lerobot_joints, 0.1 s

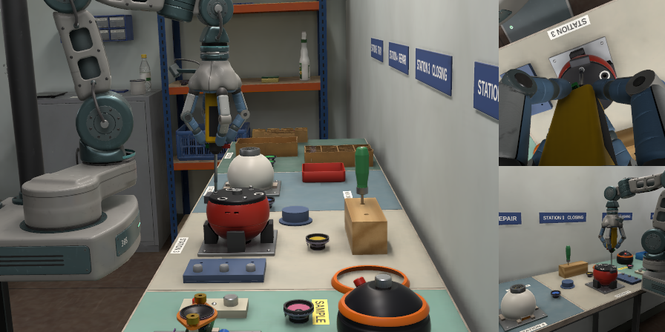R joints -74 59 -19 126 -4 75 -6, 320 224 240, -3 1 -100, 91 41 -3, 38, tips 0 -29 156, 28 0 157, 0 28 156, -29 0 156. Torso joints 577. Base. Camera 505 -1195 467, -8 98 -20, 100 7 -4
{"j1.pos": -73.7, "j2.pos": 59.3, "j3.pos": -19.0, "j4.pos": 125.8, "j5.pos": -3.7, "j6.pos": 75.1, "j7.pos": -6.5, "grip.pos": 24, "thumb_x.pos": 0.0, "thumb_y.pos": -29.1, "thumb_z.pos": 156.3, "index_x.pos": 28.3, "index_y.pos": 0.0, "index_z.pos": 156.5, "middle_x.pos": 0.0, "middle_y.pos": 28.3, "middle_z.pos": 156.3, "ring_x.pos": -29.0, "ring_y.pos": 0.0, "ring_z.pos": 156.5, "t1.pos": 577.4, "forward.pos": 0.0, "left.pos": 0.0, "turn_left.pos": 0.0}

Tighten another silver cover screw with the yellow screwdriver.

{"j1.pos": -75.1, "j2.pos": 58.6, "j3.pos": -20.3, "j4.pos": 127.4, "j5.pos": 0.3, "j6.pos": 72.8, "j7.pos": -7.9, "grip.pos": 15, "thumb_x.pos": 0.0, "thumb_y.pos": 0.8, "thumb_z.pos": 139.9, "index_x.pos": -13.7, "index_y.pos": -1.0, "index_z.pos": 127.8, "middle_x.pos": 1.0, "middle_y.pos": -12.3, "middle_z.pos": 129.5, "ring_x.pos": 13.6, "ring_y.pos": -1.0, "ring_z.pos": 128.6, "t1.pos": 576.8, "forward.pos": 0.0, "left.pos": 0.0, "turn_left.pos": 0.0}
